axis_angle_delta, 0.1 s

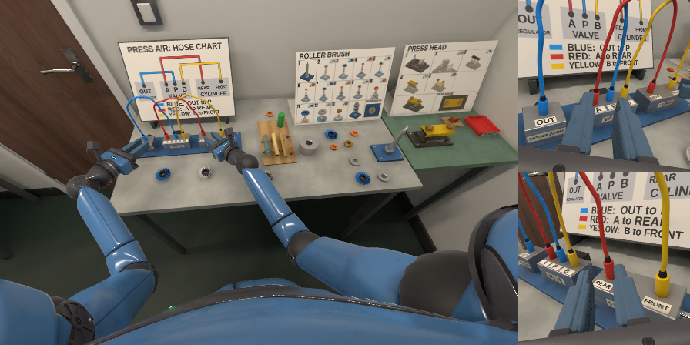R 687 124 93, 78 61 -16, 62 -79 0, 23. L 641 358 131, 85 -49 -17, -50 -87 0, 23. Base. Camera 101 -7 696, 55 -6 -83, -10 -99 0

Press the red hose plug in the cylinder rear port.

right position: 2.3 1.3 -1.5; rotation: 0.57 0.60 -0.57 0.7
left position: 0.0 0.0 0.0; rotation: 0.96 -0.01 -0.29 0.1
base: 0.0 0.0 0.0
